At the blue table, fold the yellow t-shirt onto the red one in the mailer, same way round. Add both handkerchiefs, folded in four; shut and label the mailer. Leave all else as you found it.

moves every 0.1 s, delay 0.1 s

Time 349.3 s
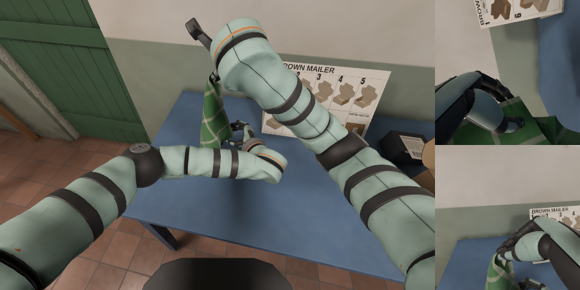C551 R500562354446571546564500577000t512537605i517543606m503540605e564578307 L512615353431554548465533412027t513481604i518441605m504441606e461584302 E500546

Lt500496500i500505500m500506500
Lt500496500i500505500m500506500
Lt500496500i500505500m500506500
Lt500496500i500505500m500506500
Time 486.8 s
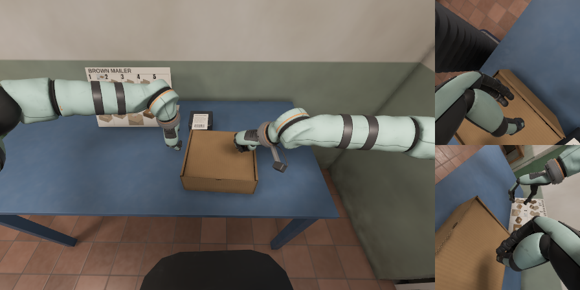C550 R521615340504595530406493535000t512534603i518542605m503541605e610561297 L466619358510570571501429570031t512483604i518439605m503440605e408548306 E498549

R504495506498501501500e500491501 L491497506511514498500
R504495506498501500500 L492498507511514497500
R503494506498502500500 L492498507511514497500
R504494505498502501500 L491498508511514497500
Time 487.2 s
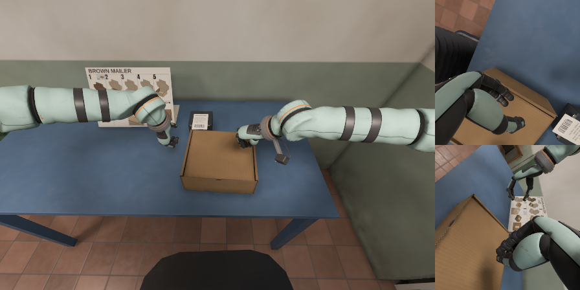C550 R523613343504596527407493536000t512534603i518542605m503541605e610558298 L463618362528557577513418555029t513482605i518440605m503440605e401549302 E498549

R504494505498501501500 L492499508510514496500
R504494506498501501500 L492499508510514495500
R504494506497501501500 L491498509511514495500
R503494505 L492498510511514495500
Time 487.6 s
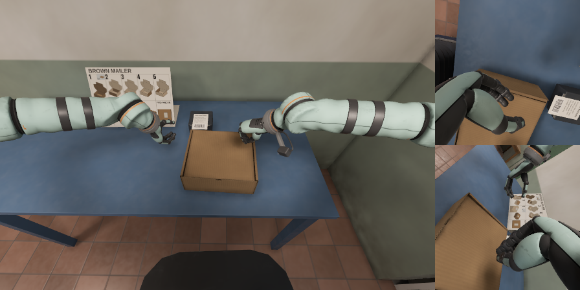C550 R525611346502597523408493539000t512534603i518542605m503541605e610555298 L460618366548542577518409538029t513482605i518440605m503440605e394552297 E498549

R504494505498501500500 L493499510510514494500
R504495505498501501500 L492500510510514494500
R504495505498501501500 L493499509509513494500
R504495505498501500500 L494498509508512494500
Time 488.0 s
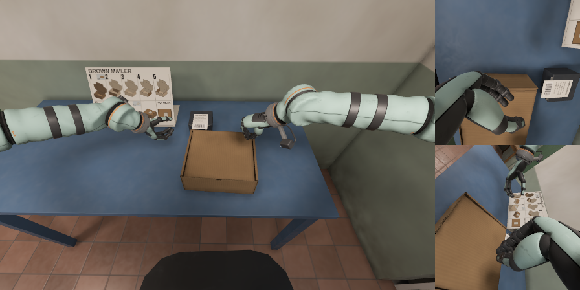C550 R526609349502598520408494540000t512534603i518542605m503541605e611554298 L457617371567526569516403520029t513482605i517440605m503440605e389556293 E498549

R503496504498501500500 L495499507507509495500
R502497502 L497499504505507497500
L498499501503504498500
hold
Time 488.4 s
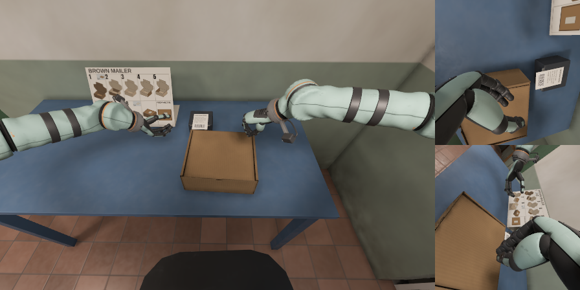C550 R527608351502599517409495541000t512534603i518542605m503541605e610552298 L455617374577515562512401510029t513482605i517440605m503440605e388561290 E498549

L501498499
hold
hold
hold
R500498499
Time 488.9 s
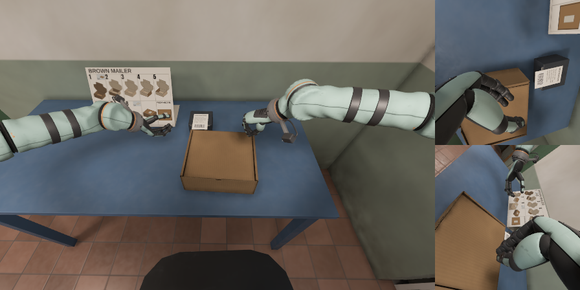C550 R527608351502599517409495541000t512534603i518542605m503541605e610552298 L455617374577515562511401510029t513482605i517440605m503440605e388562290 E498549

hold
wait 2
B504500500
B515500500
B529500500
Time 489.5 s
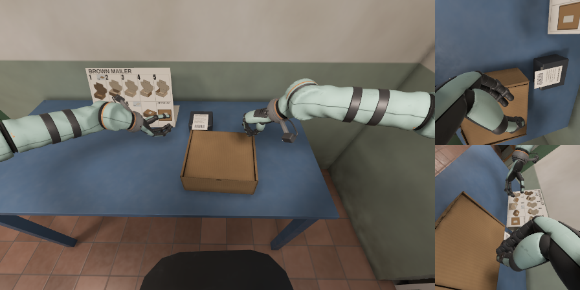C550 R527608351502598518409494541000t512534603i518542605m503541605e610552299 L455616375577514562511401509029t513482605i517440605m503440605e388562291 E498549

B539500500
B542500500
B537500500
B525500500
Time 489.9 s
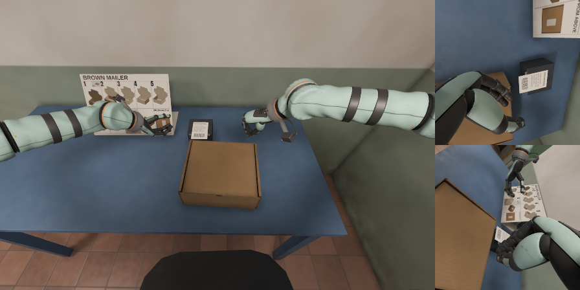C550 R527609351502599517409495541000t512534603i518542605m503541605e610552295 L455618374577515562511401510029t513482605i517440605m503440605e388563287 E498549

hold
hold
hold
R500498497
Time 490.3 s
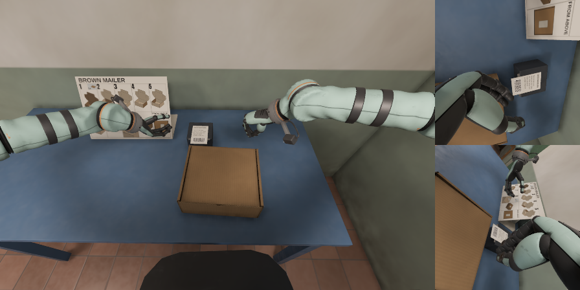C550 R528607349502598518409494541000t512534603i518542605m503541605e611552297 L455616372577514562511401509029t513482605i517440605m503440605e387561289 E498549

hold
hold
hold
hold
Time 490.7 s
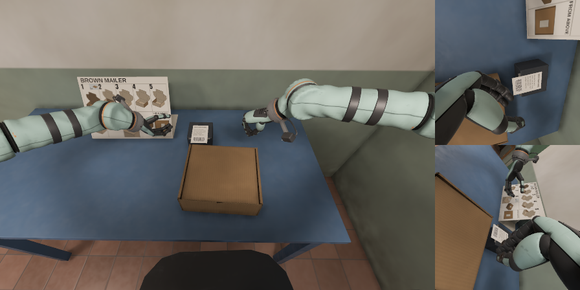C550 R527609351502599517409495541000t512534603i518542605m503541605e610553298 L455618374577515562511401510029t513482605i517440605m503440605e388563290 E498549

hold
hold
R500499497 L501499497
R500505501e499510502 L501505501e501510501
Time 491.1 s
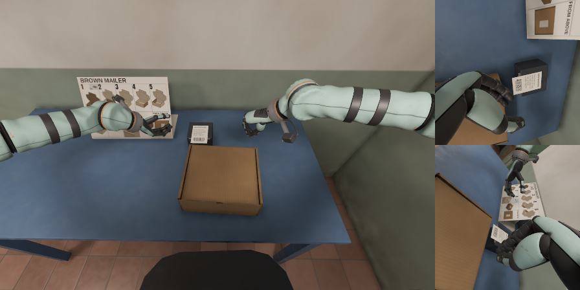C550 R527608351502598517409494541000t512534603i518542605m503541605e610552298 L455617374577514562511401509029t513482605i517440605m503440605e387562291 E498549

R500513502e500520502 L500513502e500520501
R500520501e501528502 L500520501e498527500
R500524500e501531502 L500523500500500500500e498529501
R500525498500500500500e501532503 L500526498e499531501
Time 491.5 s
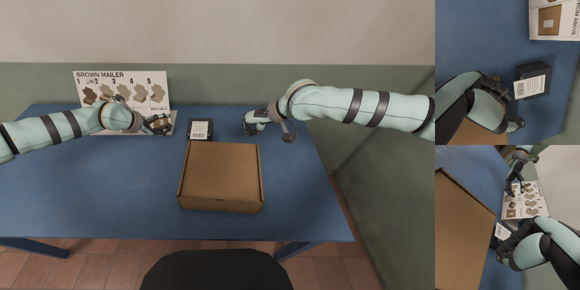C551 R528609349502599517409495541000t512534603i518542605m503541605e611553296 L455618373577515562511401510029t513482605i517440605m503440605e387563288 E498549

R500521497e501528503 L501521497e498528501
R500519498e501526503 L501518498e498526501
R500518499500500500500e501524503 L500518499e498525502
R500517499e501523503 L500517499e498524502
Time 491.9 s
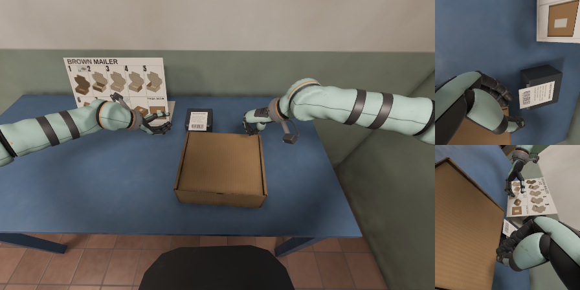C552 R528610346502599517409495541000t512534603i518542605m503541605e612556294 L456619369577515562511401510029t513482605i517440605m503440605e386565286 E498549

R500516499e502523503 L500515499e497523501
R500512499e502521503 L500512499e496522501
R500505498e502515503 Le497518501
hold
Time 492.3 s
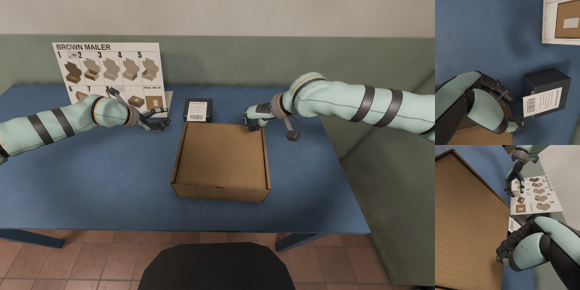C554 R528607342502599516409495541000t512534603i518542605m503541605e613556291 L456616365577515562511401510029t513482605i517440605m503440605e385566282 E498549

R501497499501500500500 L500497498
hold
R500500498
hold
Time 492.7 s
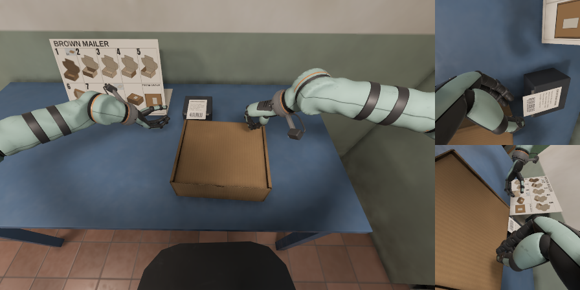C554 R528605341502598517409494541000t512534603i518542605m503541605e613557291 L456614365577515562511401510029t513482605i517440605m503440605e384567281 E498549

L502502500
L504507502501500499500
L506511503502500498500
L509515504502501498500
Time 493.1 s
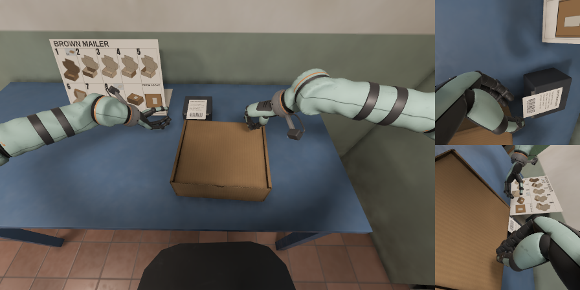C554 R528606341502598517409494541000t512534603i518542605m503541605e613557291 L457617366578513562510401509029t513482605i517440605m503440605e385568281 E498549

L510518505503501498500
L510519505503501497500
Rt501502499 L510518506502500497500
L510518506502500498500
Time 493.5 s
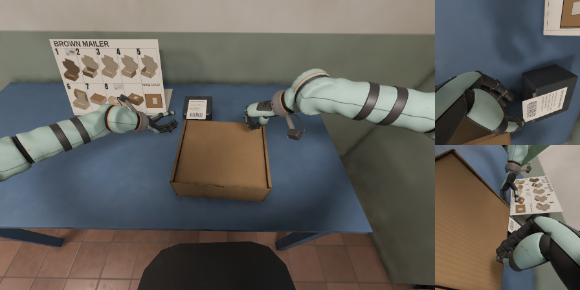C554 R528606341502598517409494541000t512534603i518542605m503541605e613557291 L461625368579508561506400505029t513482605i517440605m503440605e389575283 E498549

L512516507502501499500
L514513508501500499500
L514510509
L514505510
